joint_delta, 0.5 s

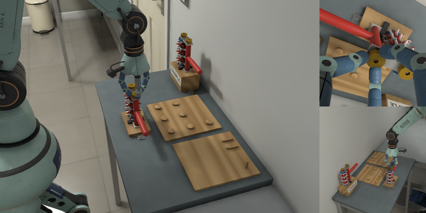R joints -3 4 126 -1 42 -83, 351 15 155, 1 0 -100, 6 100 0, 18, tips 0 -14 146, 21 6 147, -10 10 145. Torso joints 274. Base. Camera 172 -846 771, 23 76 -61, 96 -29 0

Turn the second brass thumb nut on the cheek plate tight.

R500501499498501536485t501515492i469501486m512483489 B500500500
